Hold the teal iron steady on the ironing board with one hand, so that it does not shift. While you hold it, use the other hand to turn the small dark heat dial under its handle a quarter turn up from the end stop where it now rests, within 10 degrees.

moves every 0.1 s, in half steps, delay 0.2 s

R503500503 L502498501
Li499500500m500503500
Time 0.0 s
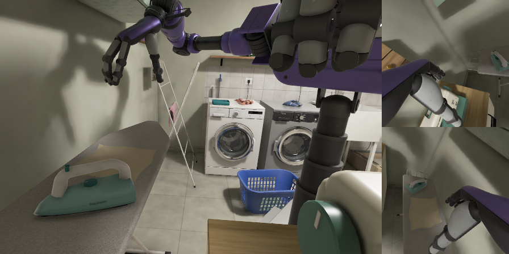C517 R449518463500600501428501431168t526481716i537682718m507683719r478684713l451681680e489474607 L542497325500600500572500569168t526519716i537318718m507317719r478316713l451319680e667449282

Li497500500m500534497r500518502l500504502
Li493500499m501577474r501572489l503539511
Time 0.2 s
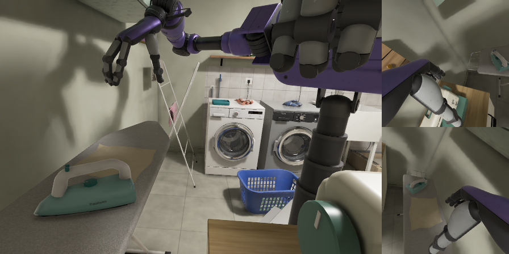C517 R449518463500600501428501431168t526481716i537682718m507683719r478684713l451681680e489474607 L542497325500600500572500569168t526519716i537318718m507317719r478316713l451319680e667449282

Li492500499m503594433r503603448l510593492
Li493500499m503567425r504587407l513606444
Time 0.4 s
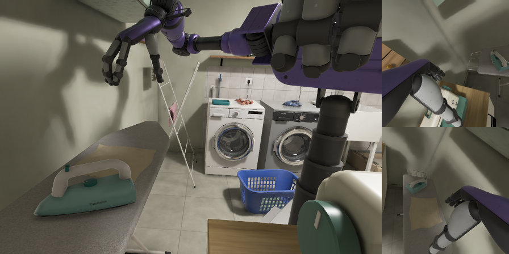C517 R449518463500600501428501431168t526481716i537682718m507683719r478684713l451681680e489474607 L542497325500600500572500569155t526519716i533318718m507357714r478344714l452330685e667449282

Lm503528447r503539419l507565419
Lr502507457l503518436
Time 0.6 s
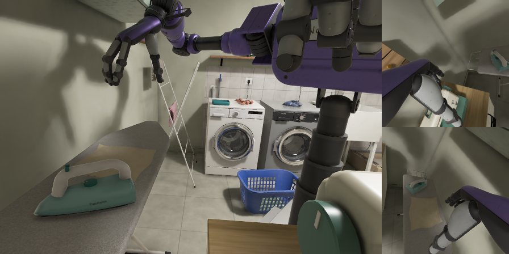C517 R449518463500600501428501431168t526481716i537682718m507683719r478684713l451681680e489474607 L542497325500600500572500569124t526519716i528318717m509418657r481423660l460414670e667449282

Lm501502489l500499478
Lm500500492r501500497l501500497
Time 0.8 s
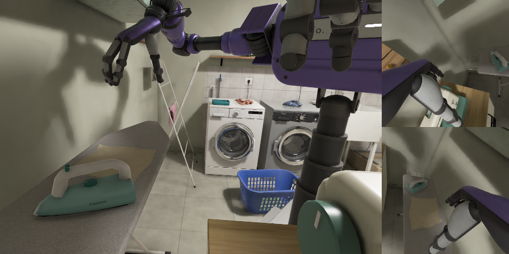C517 R449518463500600501428501431168t526481716i537682718m507683719r478684713l451681680e489474607 L542497325500600500572500569121t526519716i526318717m511424638r482430619l462433613e667449282

Ll501500497
Ll501499495
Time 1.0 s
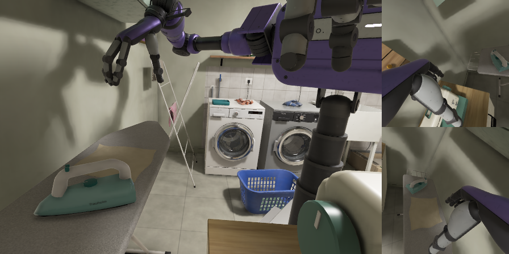C517 R449518463500600501428501431168t526481716i537682718m507683719r478684713l451681680e489474607 L542497325500600500572500569121t526519716i526318717m511424631r483430617l462433610e667449282

Ll501500497
Ri499500500m500495500 Ll500499498
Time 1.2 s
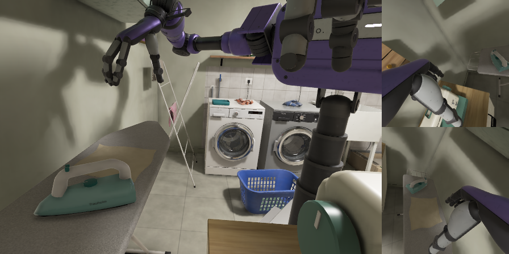C517 R449518463500600501428501431168t526481716i537682718m507683719r478684713l451681680e489474607 L542497325500600500572500569121t526519716i526318717m511424630r483430616l463432606e667449282

Ri496500500m500466495r500478502l500494503
Ri493500499m501417469r500432488l504453512
